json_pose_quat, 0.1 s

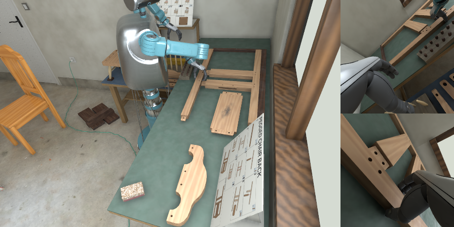R 375 -58 17, -14 -22 -96, 86 -51 -1, 38, tips 14 19 124, 21 72 125, 4 73 125. L 291 398 169, 0 0 -100, -91 42 0, 80, tips 15 0 124, 21 -95 125, 4 -95 125. Base. Camera 13 -1390 896, 6 76 -65, 97 -18 -13
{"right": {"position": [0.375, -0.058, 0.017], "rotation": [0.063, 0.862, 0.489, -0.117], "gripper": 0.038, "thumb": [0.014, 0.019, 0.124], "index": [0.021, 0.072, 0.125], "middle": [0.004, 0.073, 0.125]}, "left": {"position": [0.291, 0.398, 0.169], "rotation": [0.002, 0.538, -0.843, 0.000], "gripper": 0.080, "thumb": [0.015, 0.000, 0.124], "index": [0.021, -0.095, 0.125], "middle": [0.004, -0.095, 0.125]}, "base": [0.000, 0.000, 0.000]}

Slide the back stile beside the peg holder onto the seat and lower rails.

{"right": {"position": [0.377, -0.051, 0.018], "rotation": [0.063, 0.863, 0.487, -0.117], "gripper": 0.024, "thumb": [0.021, 0.062, 0.107], "index": [0.020, 0.046, 0.116], "middle": [0.004, 0.058, 0.120]}, "left": {"position": [0.291, 0.398, 0.168], "gripper": 0.079, "middle": [0.004, -0.094, 0.125]}}
